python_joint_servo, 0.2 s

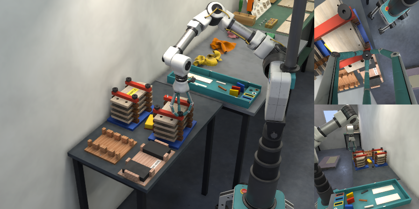R joints 122 13 -124 93 -59 65 134, 482 51 193, 0 0 -100, -35 94 0, 25, tips 0 -19 198, 18 8 199, -15 10 198. Torso joints 353. Base. Camera 227 1748 1437, 18 -80 -57, -98 -22 0
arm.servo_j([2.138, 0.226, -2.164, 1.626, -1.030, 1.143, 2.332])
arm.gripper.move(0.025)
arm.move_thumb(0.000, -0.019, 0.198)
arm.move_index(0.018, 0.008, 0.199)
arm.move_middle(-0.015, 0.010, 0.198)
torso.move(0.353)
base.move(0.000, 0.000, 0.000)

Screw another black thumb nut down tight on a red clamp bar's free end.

arm.servo_j([2.137, 0.226, -2.163, 1.625, -1.032, 1.145, 2.326])
arm.gripper.move(0.010)
arm.move_thumb(0.000, -0.004, 0.193)
arm.move_index(-0.007, 0.002, 0.190)
arm.move_middle(0.002, -0.008, 0.189)
